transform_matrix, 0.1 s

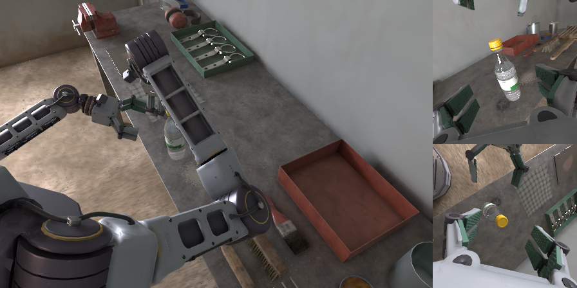R 596 -135 274, 38 9 -92, 92 -5 38, 96. L 598 -38 154, 18 -93 -32, -98 -19 -1, 112. Camera -36 -467 879, 63 18 -75, 28 -96 0
right matrix: 0.017 0.923 0.385 0.596 0.995 -0.055 0.088 -0.135 0.102 0.381 -0.919 0.274; gripper: 0.096
left matrix: 0.054 -0.981 0.184 0.598 -0.312 -0.191 -0.931 -0.038 0.949 -0.007 -0.317 0.154; gripper: 0.112

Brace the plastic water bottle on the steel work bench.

right matrix: 0.026 0.957 0.287 0.604 0.997 -0.046 0.064 -0.135 0.074 0.285 -0.956 0.264; gripper: 0.062
left matrix: 0.055 -0.981 0.184 0.601 -0.312 -0.192 -0.930 -0.058 0.948 -0.007 -0.317 0.132
